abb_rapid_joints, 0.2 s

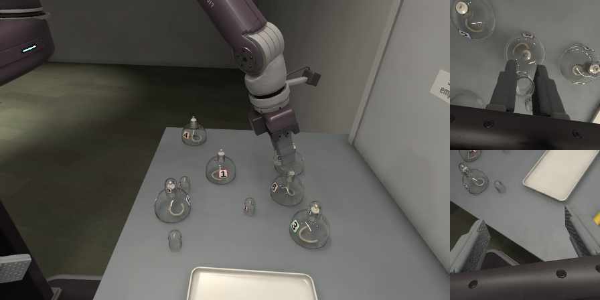R joints 61 46 31 110 80 54 -2, 331 -309 158, 59 57 -57, 65 -76 -8, 94. L joints -20 80 -13 69 154 -28 54, 636 29 122, 35 9 -93, 23 -97 -1, 23. Torso joints 874. Camera 512 -432 423, 0 84 -54, 100 2 3
T_ROB_R: MoveAbsJ [60.8,45.9,31.0,109.6,80.0,53.8,-2.3], vmax, fine, tool0;
T_ROB_R: g_MoveTo 94.0;
T_ROB_L: MoveAbsJ [-19.9,80.3,-13.1,69.3,154.3,-28.2,54.3], vmax, fine, tool0;
T_ROB_L: g_MoveTo 23.0;
Set_torso [873.6];

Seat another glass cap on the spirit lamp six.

T_ROB_R: MoveAbsJ [60.8,45.9,31.0,109.6,80.1,53.8,-2.3], vmax, fine, tool0;
T_ROB_L: MoveAbsJ [-18.8,84.5,-14.1,62.0,157.7,-31.7,49.6], vmax, fine, tool0;
T_ROB_L: g_MoveTo 0.0;
